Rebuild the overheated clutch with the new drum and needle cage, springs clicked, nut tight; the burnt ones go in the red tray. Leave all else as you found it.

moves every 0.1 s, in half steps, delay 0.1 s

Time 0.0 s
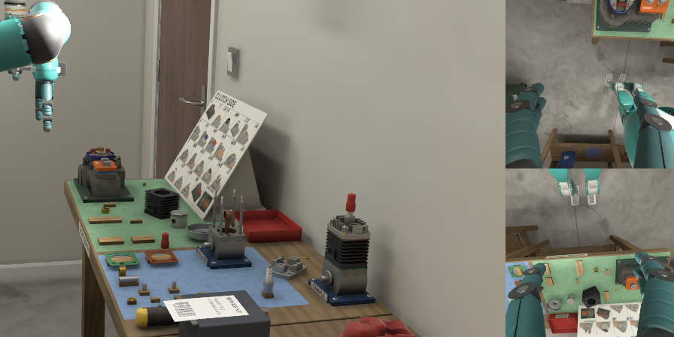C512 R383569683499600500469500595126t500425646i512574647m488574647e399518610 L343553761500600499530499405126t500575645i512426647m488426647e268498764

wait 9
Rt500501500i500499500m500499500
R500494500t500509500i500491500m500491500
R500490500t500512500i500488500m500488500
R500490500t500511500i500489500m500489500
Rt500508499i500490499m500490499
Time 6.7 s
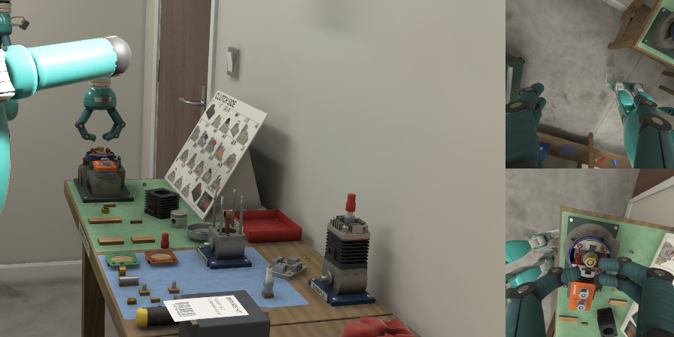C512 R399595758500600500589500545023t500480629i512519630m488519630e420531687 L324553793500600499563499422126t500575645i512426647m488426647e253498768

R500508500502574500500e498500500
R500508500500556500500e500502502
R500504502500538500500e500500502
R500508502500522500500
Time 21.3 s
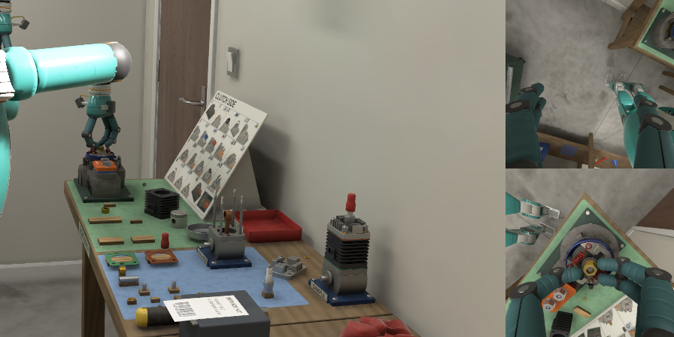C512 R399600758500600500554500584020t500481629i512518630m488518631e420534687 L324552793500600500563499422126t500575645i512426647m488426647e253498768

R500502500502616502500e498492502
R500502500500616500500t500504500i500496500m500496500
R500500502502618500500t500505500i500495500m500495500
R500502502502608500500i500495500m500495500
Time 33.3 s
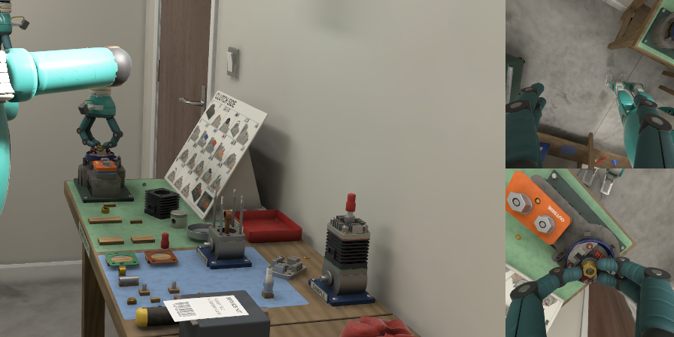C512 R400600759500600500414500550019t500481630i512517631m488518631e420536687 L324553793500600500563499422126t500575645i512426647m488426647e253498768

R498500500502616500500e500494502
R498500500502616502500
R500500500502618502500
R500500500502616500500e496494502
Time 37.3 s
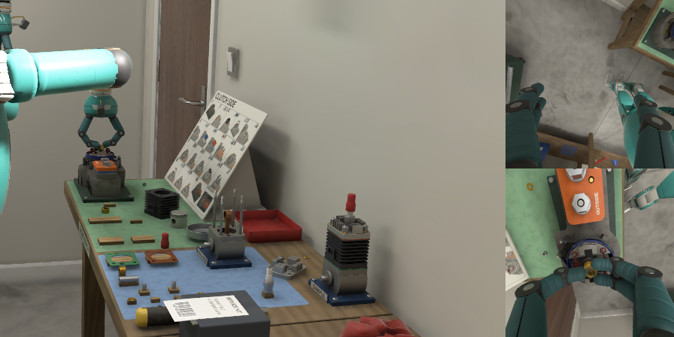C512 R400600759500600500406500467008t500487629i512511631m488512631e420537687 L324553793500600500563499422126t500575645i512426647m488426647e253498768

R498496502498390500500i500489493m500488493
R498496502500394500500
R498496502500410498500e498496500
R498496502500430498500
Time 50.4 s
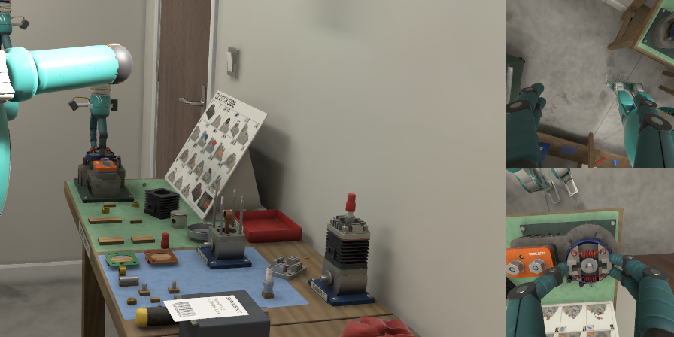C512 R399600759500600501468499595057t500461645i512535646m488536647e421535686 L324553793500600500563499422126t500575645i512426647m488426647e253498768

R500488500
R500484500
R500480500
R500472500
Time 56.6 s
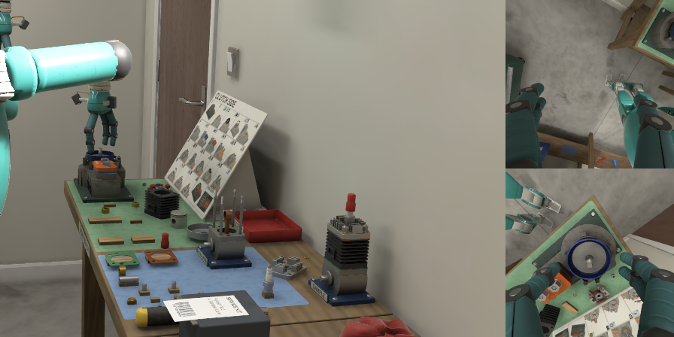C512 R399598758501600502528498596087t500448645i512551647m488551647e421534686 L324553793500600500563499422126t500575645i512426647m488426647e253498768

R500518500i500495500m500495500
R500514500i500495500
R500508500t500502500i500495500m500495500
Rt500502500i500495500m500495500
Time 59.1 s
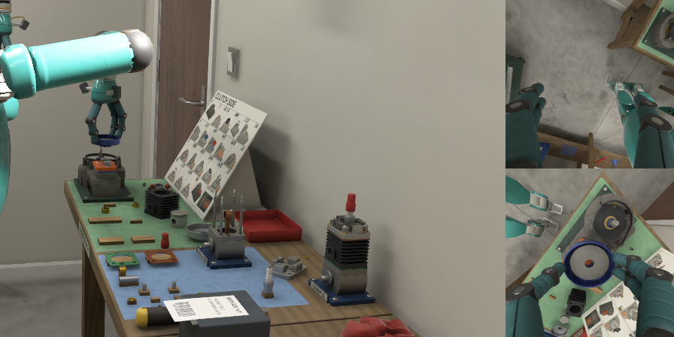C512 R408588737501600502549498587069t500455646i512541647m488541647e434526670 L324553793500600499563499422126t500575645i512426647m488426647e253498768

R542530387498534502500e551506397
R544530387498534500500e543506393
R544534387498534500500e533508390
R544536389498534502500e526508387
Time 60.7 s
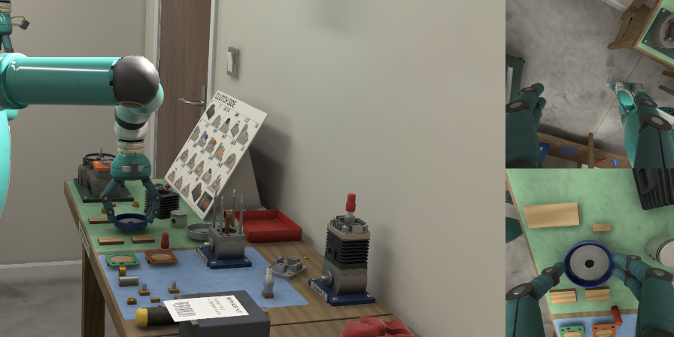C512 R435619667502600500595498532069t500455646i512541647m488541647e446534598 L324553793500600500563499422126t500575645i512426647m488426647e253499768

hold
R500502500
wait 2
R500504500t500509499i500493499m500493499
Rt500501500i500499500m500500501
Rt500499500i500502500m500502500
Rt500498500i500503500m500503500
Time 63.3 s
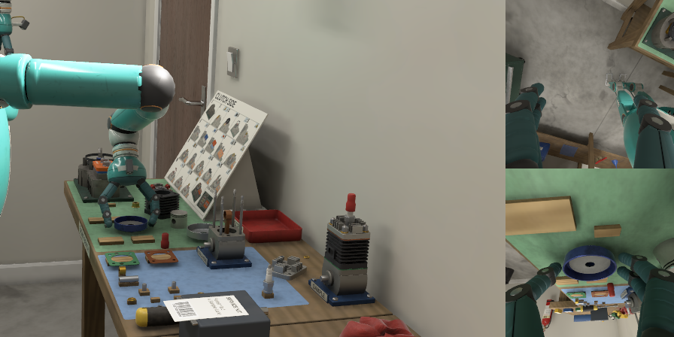C512 R435622669517584449595500532083t500449645i512549647m488549647e450541633 L324553793500600500563499422126t500575645i512426647m488426647e253499769

R498502500484500495500i500495500
Rt500497500i500495500m500495500
R500502500i500495500m500495500
Ri500495500m500501500
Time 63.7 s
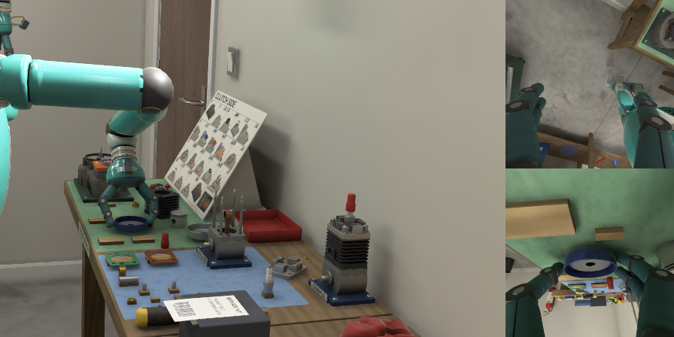C512 R435622668520579441595500532075t500453645i512544646m488544647e449543640 L324553793500600500563499422126t500575645i512426647m488426647e253499769

Ri500495500m500502500
Ri500495500
Ri500495500
Rt500502500i500499500
Rt500511500i500493500m500493500
Rt500519499i500487499m500487499
Rt500524497i500481498m500482498 L500500500
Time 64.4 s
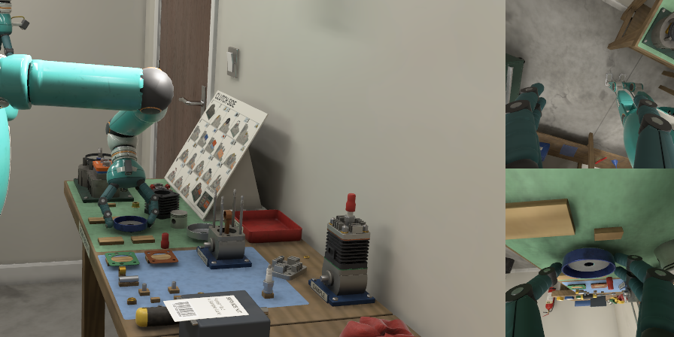C512 R435622669520579442595500532073t500453646i512542646m488544647e449543640 L324553793500600499563499422126t500575645i512426647m488426647e253499769

R500492500e498482504
R500476500t500524496i500478497m500481497e498460506
R508458501504504500500i500479497e500450494
R518450499510510499500e504454472
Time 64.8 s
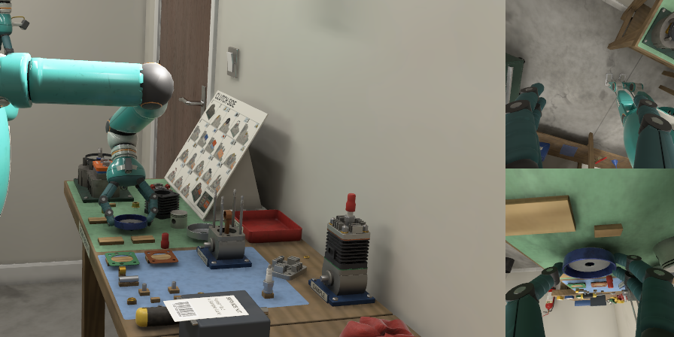C512 R435620668520579442595500532069t500456646i512541646m488542647e449539641 L324553793500600500563499422126t500575645i512426647m488426647e253498768

R540452499522522495500
R566466498537536492500
R584480496547546491500
R591486494551550491500
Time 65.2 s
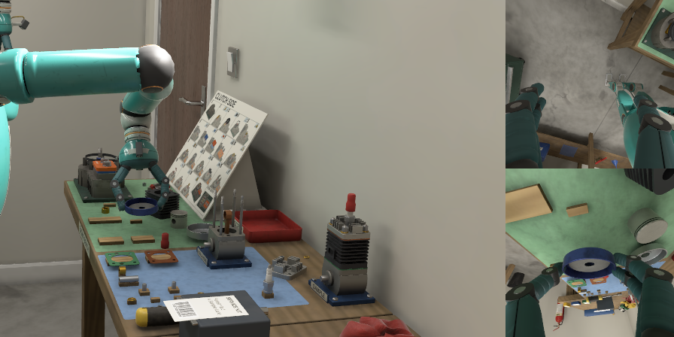C512 R443611669514587453598493516069t500456646i512541646m488541647e450530629 L324553793501600500563499422126t500575645i512426647m488426647e253499769

R593486494551550489500
R591486494551550489500
R591486494551550487500
R589488494551548487500
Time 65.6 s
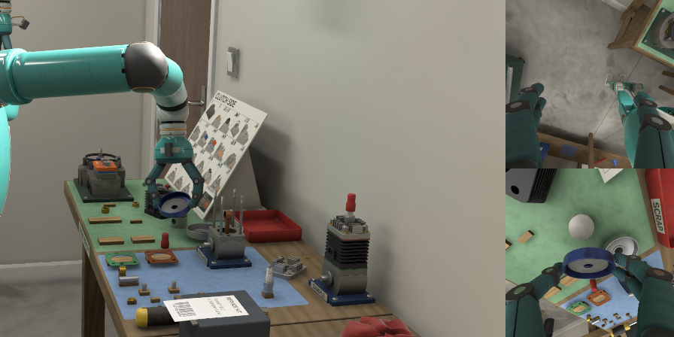C512 R463608669508598484596488474069t500456646i512541646m488541647e448528607 L324553793501600499563499422126t500575645i512426647m488426647e253499769

R577490495545542489500
R564492496539536493500
R550494499530528494500
R534496498520520495500
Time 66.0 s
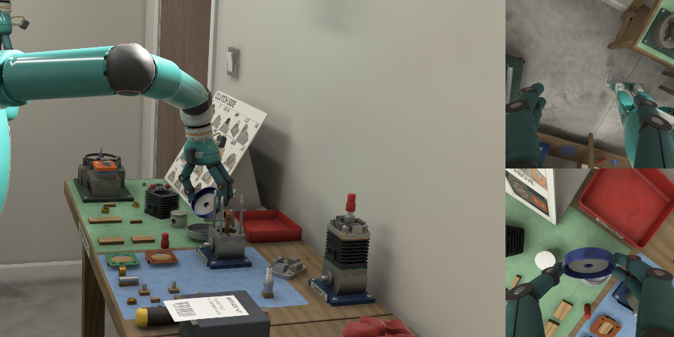C512 R480606668515598514581496442069t500456646i512541646m488541647e444528594 L324553793501600500563499422126t500575645i512426647m488426647e253499769

R520496499512512497500
hold
hold
hold
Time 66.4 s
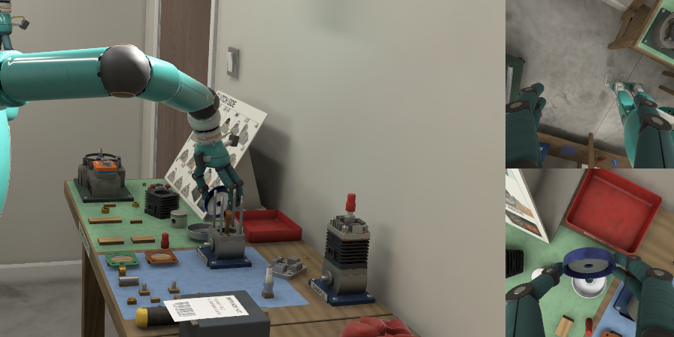C512 R485606668519596522575500434069t500456646i512541646m488541647e443528591 L324553793500600500563499422126t500575645i512426647m488426647e253499769

hold
hold
R500500504509500491500
R497502508517500483500
R494506502521500479500
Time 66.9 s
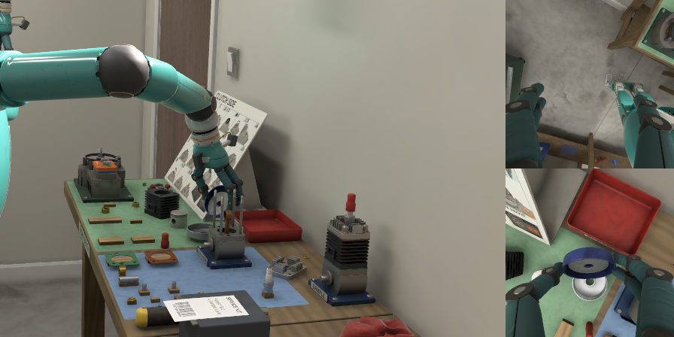C512 R485606669523594526575500434069t500456646i512541646m488541647e442528590 L324553793500600500563499422126t500575645i512426647m488426647e253499769

R492508493523500480500
R491510489526500478500
R491510489526500478500
R489510489525500480500
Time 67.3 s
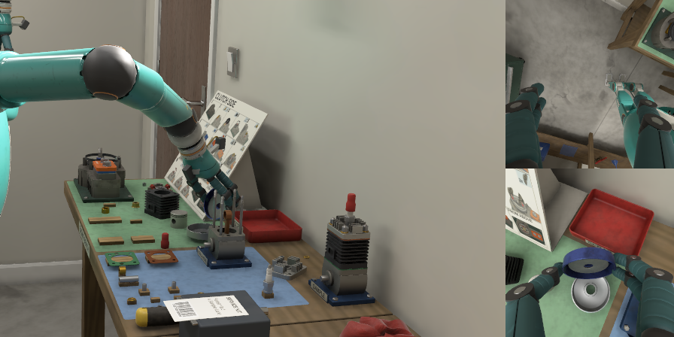C512 R484608668538583541575499433069t500456646i512541646m488541647e438528582 L324553793500600500563499422126t500575645i512426647m488426647e253499769

R489510489523498480500
R491508489521498479500
R490506493519498481500
R492506495517500487500e486530475
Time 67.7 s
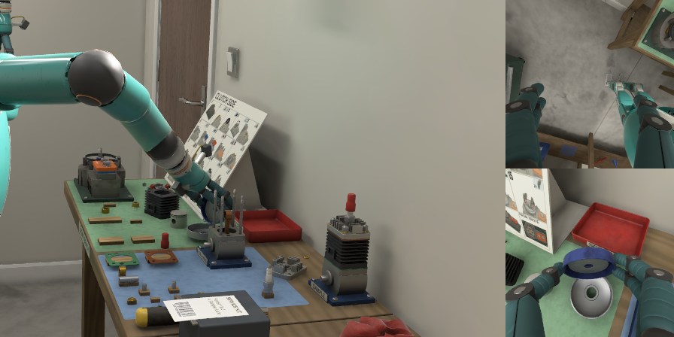C512 R482609667549568555575500434069t500456646i512541646m488541647e434530575 L324553793500600499563499422126t500575645i512426647m488426647e253499769

R494504498513500491500e486542475
R496504496509500491500e484544473
R496502496509500491500e482546473
R496500496513500489500e476556470
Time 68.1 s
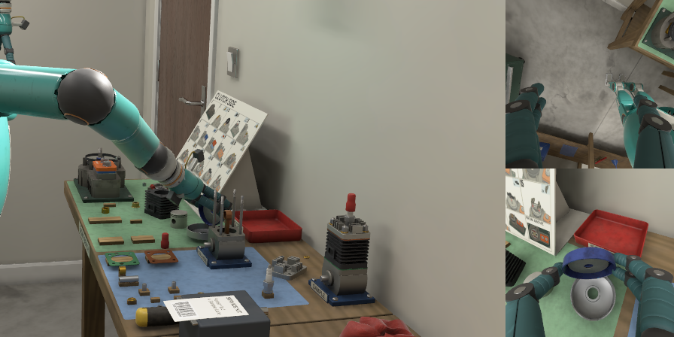C512 R481610666553559560575500434069t500456646i512541646m488541647e431538569 L324553793500600499563499422126t500575645i512426647m488426647e253499769

R496500494515500487500e470564468
R498498494511500491500
hold
hold
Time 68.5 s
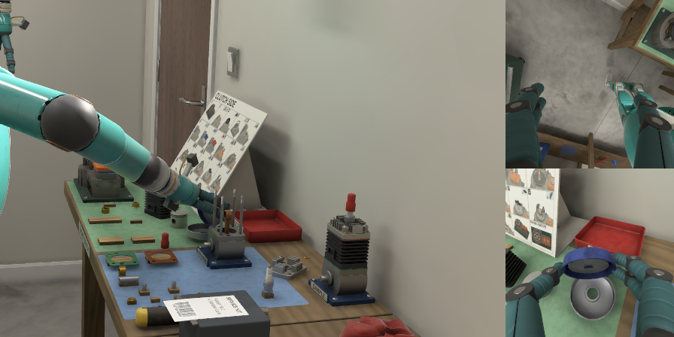C512 R480610665557550565575500434069t500456646i512541646m488541647e425548563 L324553793500600500563499422126t500575645i512426647m488426647e253499769

R500500500
hold
hold
hold
hold
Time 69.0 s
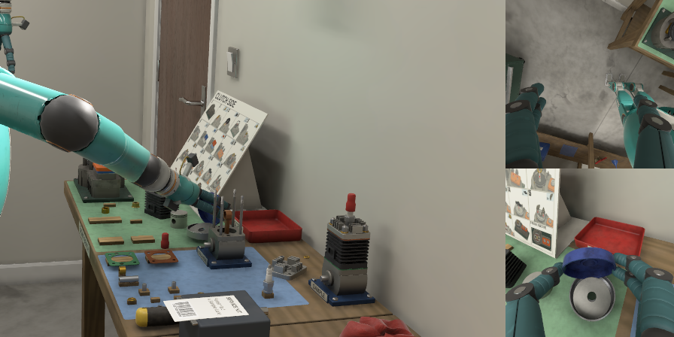C512 R481610665557550565575500434069t500456646i512541646m488541647e425548563 L324553793500600500563499422126t500575645i512426647m488426647e253499769

hold
R502500504e498512498
R504500506e498518500 Le502494496
R504500506e500514502
R506496506e500510502
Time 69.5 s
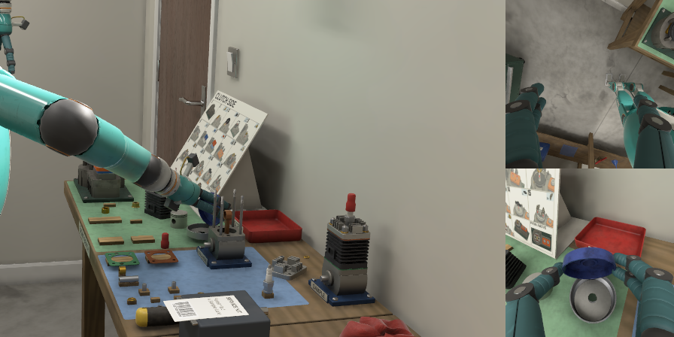C512 R481611665557551565575500434069t500456646i512541646m488541647e425550563 L324553793500600499563499422126t500575645i512426647m488426647e253499769

R504500504e500514502
R506500504e500514502
Re500506500
R502496502
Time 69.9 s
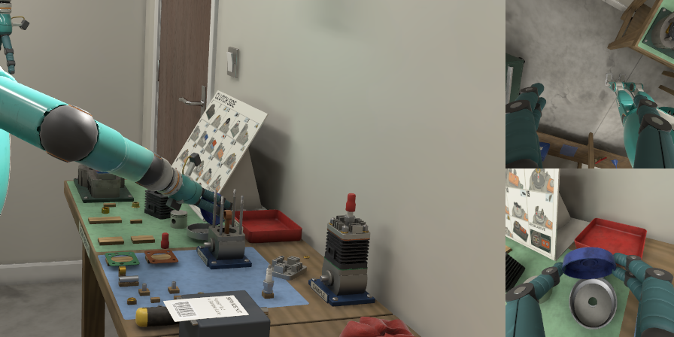C512 R482610667557551565575500434069t500456646i512541646m488541647e425553564 L324553793500600499563499422126t500575645i512426647m488426647e253499768

hold
hold
hold
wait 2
R502482500
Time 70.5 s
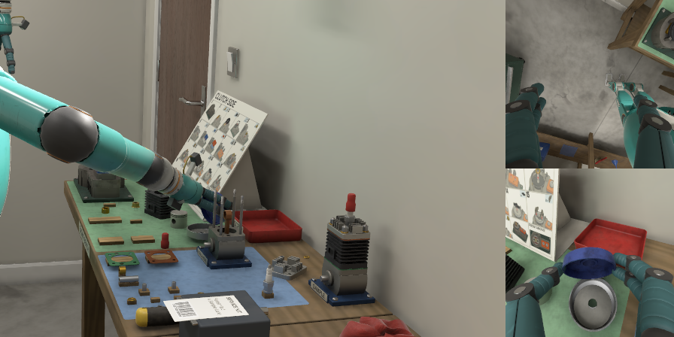C512 R482610667557550565575500434069t500456646i512541646m488541647e425553564 L324553793500600500563499422126t500575645i512426647m488426647e253499768

R504466500498498498500e500478498
R510468503484488493500e510460507
R516484503471476490500e522444524
R524490504461468487500e526442530
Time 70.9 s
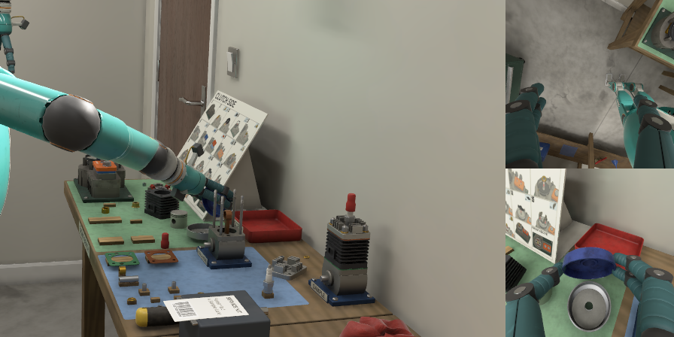C512 R483605667555554564579493439069t500456646i512541646m488541647e426548564 L324553793500600500563499422126t500575645i512426647m488426647e253499768

R528494504457466485500
R528500504455464485500
R528502504451462483500
R528498508449458483500
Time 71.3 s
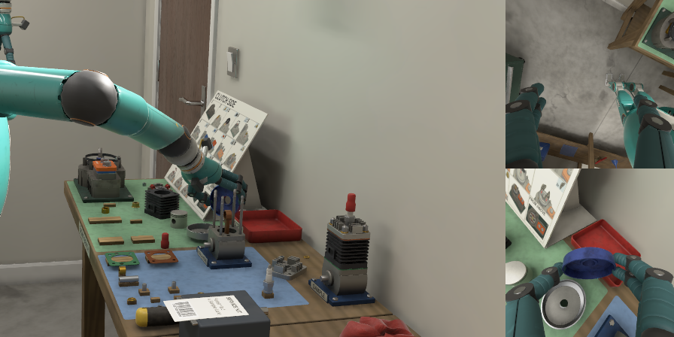C512 R489605668545568557589469467069t500455646i512541646m488541647e432538571 L324553793500600500563499422126t500575645i512426647m488426647e253498768

R529500510445454482500
R531502510443452482500
R531506510441452480500
R531506510441452480500
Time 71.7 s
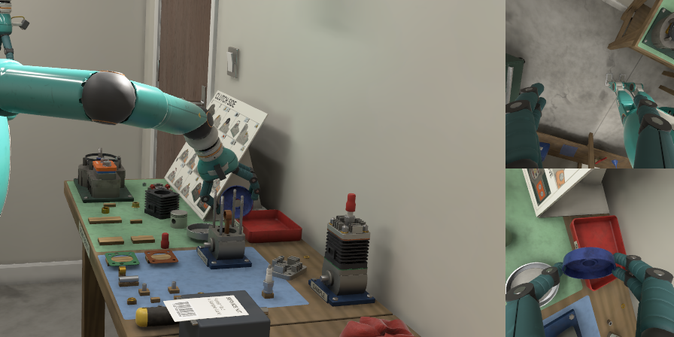C512 R495606669538583541587453514069t500455646i512541646m488541647e438539580 L324553793500600500563499422126t500575645i512426647m488426647e253498768

R533506510441452480500
R533506510441452480500
R531510510441452478500
R529510510441452478500
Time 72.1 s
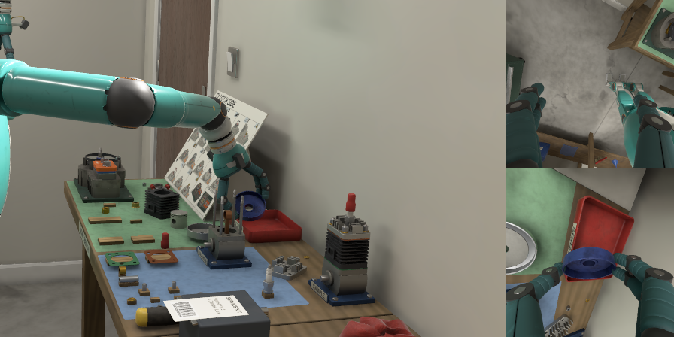C512 R502608671541590517566458562069t500455646i512541646m488541647e445543593 L324553793500600500563499422126t500575645i512426647m488426647e253498768

R529510510441454480500
R529508510445456482500
R524508508453462483500
R520506505463470485500
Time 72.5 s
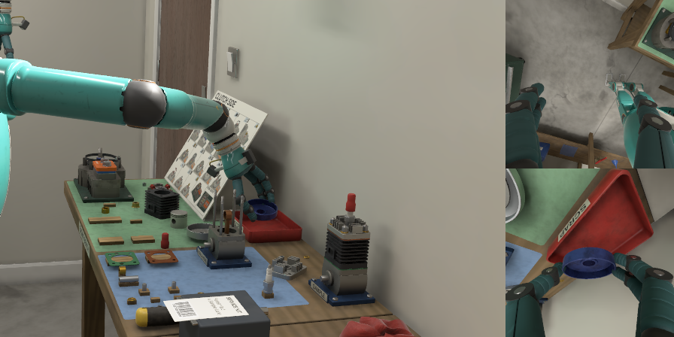C512 R509610672551586496535483592069t500455646i512541646m488541647e449545607 L324553793500600500563499422126t500575645i512426647m488426647e253498768

R514506503473478490500
R510504503482484495500
R504502500490492497500
hold
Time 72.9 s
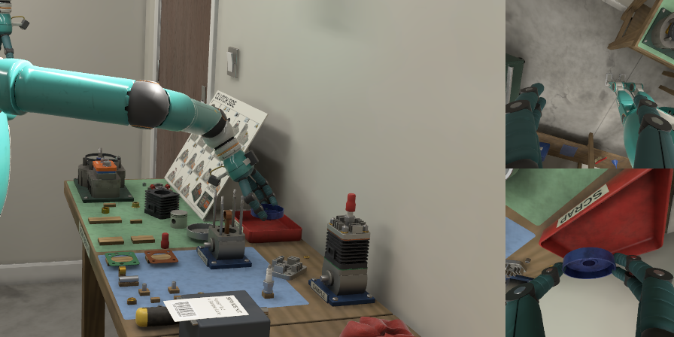C512 R512612673558581489520499598069t500455646i512541646m488541647e450546612 L324553793500600500563499422126t500575645i512426647m488426647e253498768

hold
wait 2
R499504516
R498512528
R499526522
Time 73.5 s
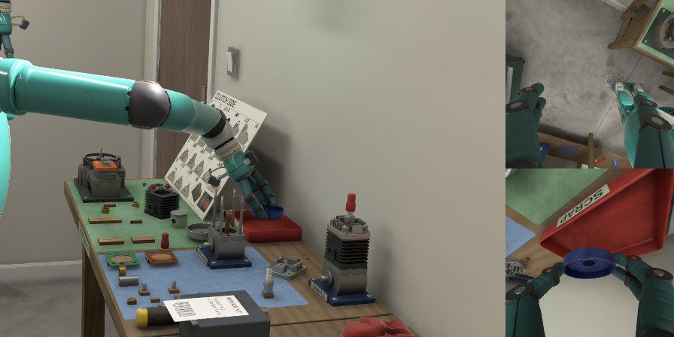C512 R512612674558581489520499598069t500455646i512541646m488541647e450547614 L324553793500600500563499422126t500575645i512426647m488426647e253498768

R499538510
R500534500
R498522500e502504504
R500512500
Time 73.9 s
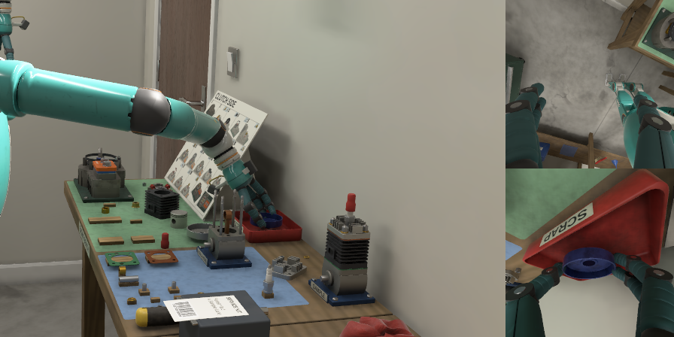C512 R512619677558581489520500598069t500455646i512541646m488541647e450551617 L324553793500600500563499422126t500575645i512426647m488426647e253498768

R500510500
R500504500
hold
hold
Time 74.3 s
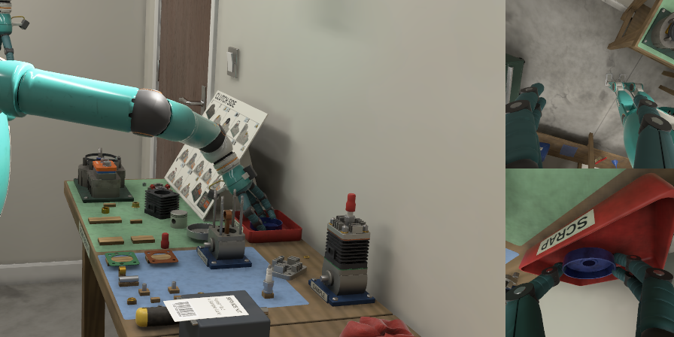C512 R512621677558581489520499598069t500455646i512541646m488541647e450551618 L324553793500600500563499422126t500575645i512426647m488426647e253499769

R500500500
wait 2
Rt500518498i500484498m500487499
Rt500506500i500495500m500495500
Rt500499500i500501500m500501500
Rt500498500i500502500m500502500
Rt500497500i500503500m500503500
Rt500497500i500504500m500504500
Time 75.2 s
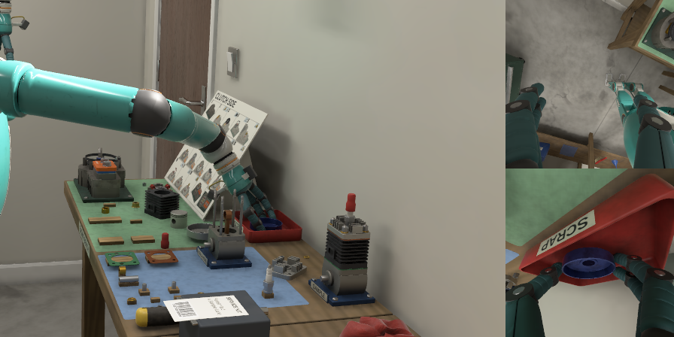C512 R512621677558581489520499598073t500453646i512542646m488543647e450551618 L324553793500600500563499422126t500575645i512426647m488426647e253499768

Rt500497500i500504500
Rt500499500
hold
Rt500501500m500501500
hold
Ri500502500m500502500
hold
Rm500501500
hold
R500498500
R500484500
